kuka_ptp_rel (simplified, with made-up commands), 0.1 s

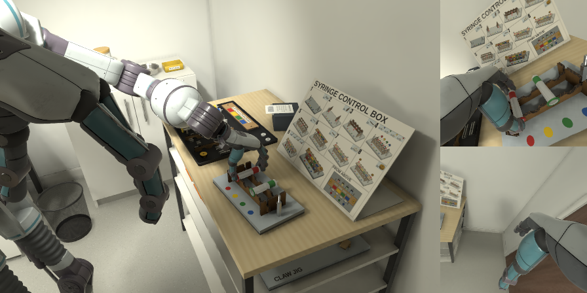R joints 76 68 -35 119 -109 96 -139, 591 -364 534, 0 0 -100, 100 0 0, 119, tips 21 -14 152, 30 130 154, 6 130 155. L joints 46 45 -53 103 16 -86 83, 685 293 60, 2 2 -100, -80 -61 -3, 80, tips 22 -8 153, 34 -108 154, 9 -108 154. Torso joints 556. Base. Camera 769 -581 729, -16 82 -54, 99 15 -7

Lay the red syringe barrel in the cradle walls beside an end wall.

L: GRIP(65.5)
L: SET_thumb({thumb_x 0.5, thumb_y 1.5, thumb_z -0.1})
L: SET_index({index_x -0.2, index_y -1.4, index_z 0.0})
L: SET_middle({middle_x 0.0, middle_y -1.5, middle_z -0.2})
